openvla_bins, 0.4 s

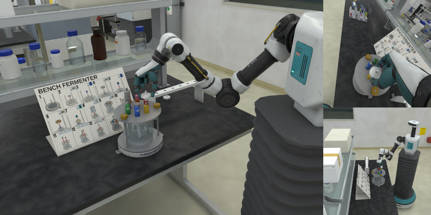R -64 -54 1096, 4 96 27, -100 3 2, 23, tips 15 20 124, 15 71 125, 7 45 63, -10 43 56, -22 42 51. Base. Camera 710, -4 -89 -46

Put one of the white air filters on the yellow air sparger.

127 134 131 128 128 128 20 128 128 128 128 128 128 128 128 128 128 128 128 128 128 128 128 128 128
